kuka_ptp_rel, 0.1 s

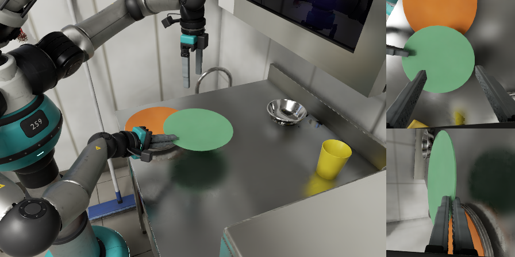R joints 76 12 -108 118 2 -46 -11, 320 228 99, 39 82 -42, -14 -40 -91, 5. L joints 144 76 -125 105 106 -104 27, 332 363 246, 0 0 -100, 0 100 0, 80. Torso joints 253. Camera 639 -343 660, -31 72 -62, 92 40 0

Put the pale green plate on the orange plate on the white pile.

R: PTP_REL {A1 1.11, A2 -1.03, A3 -1.87, A4 2.09, A5 -0.59, A6 0.44, A7 0.40}
R: GRIP(0.0)
L: PTP_REL {A1 -0.06, A2 0.08, A3 -0.05, A4 0.09, A5 -0.08, A6 0.10, A7 0.01}
SET_torso({t1 0.9})
